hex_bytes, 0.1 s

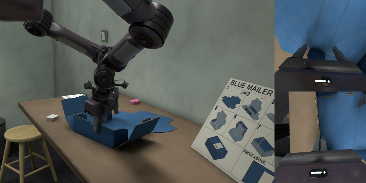R -138 370 927, -12 99 11, 64 -1 77, 3. L -109 387 1146, 11 99 2, -43 7 -90, 92. Base. Camera 427, 1 23 97, 100 -4 0

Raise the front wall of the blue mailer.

7FE80180C800800800FEE7B582B8087EF7BB7EF29F800800800
